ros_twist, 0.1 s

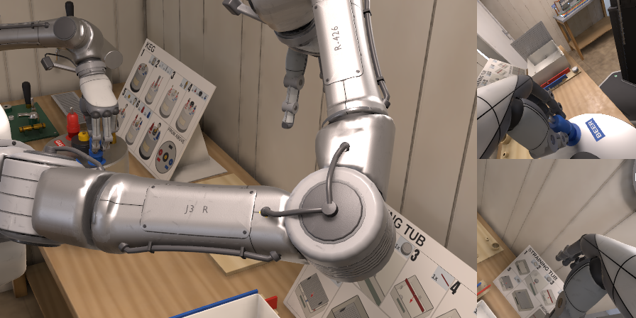R 499 -332 538, 0 0 -100, 100 0 0, 104, tips 9 -10 133, 25 112 135, 7 113 135, -11 113 131. L 505 254 250, -4 0 -100, 25 97 -1, 16, tips 16 -32 133, 27 -66 135, 7 -64 134, -11 -46 60. Base. Camera -288 -939 980, 63 61 -48, 70 -71 3

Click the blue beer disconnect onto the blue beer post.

right_twist: {linear: {x: 0.004, y: 0.004, z: -0.001}, angular: {x: 0.00, y: 0.00, z: 0.00}}
right_gripper: {position: 0.104}
right_thumb: {thumb_x: 0.000, thumb_y: 0.000, thumb_z: 0.000}
right_index: {index_x: 0.000, index_y: 0.000, index_z: 0.000}
right_middle: {middle_x: 0.000, middle_y: 0.000, middle_z: 0.000}
right_ring: {ring_x: 0.000, ring_y: 0.000, ring_z: 0.000}
left_twist: {linear: {x: -0.004, y: -0.001, z: 0.017}, angular: {x: 0.00, y: 0.00, z: 0.00}}
left_gripper: {position: 0.001}
left_thumb: {thumb_x: 0.009, thumb_y: 0.001, thumb_z: -0.001}
left_index: {index_x: 0.000, index_y: 0.000, index_z: 0.000}
left_middle: {middle_x: 0.000, middle_y: 0.000, middle_z: 0.000}
left_ring: {ring_x: 0.000, ring_y: 0.000, ring_z: 0.000}
cmd_vel: {linear: {x: 0.000, y: 0.000}, angular: {z: 0.00}}
